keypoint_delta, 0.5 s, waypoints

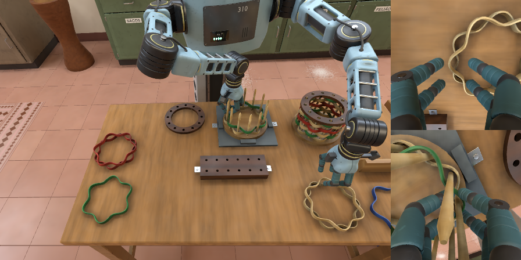R 109 678 686, -3 100 1, -86 -3 51, 3, tips 18 -9 130, 19 10 130, -19 11 130, -19 -9 130. L 398 679 365, 0 100 0, -1 0 -100, 33, tips 19 25 131, 19 -24 131, -19 -24 131, -19 24 131. Base. Camera 742, -4 76 65, 100 5 0

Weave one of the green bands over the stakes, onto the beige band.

R500499500495500503503501498t500499500i500501500m500501500r500499500 L500513501500500508500500491t500496500i500504500m500504500r500495500 B500500500
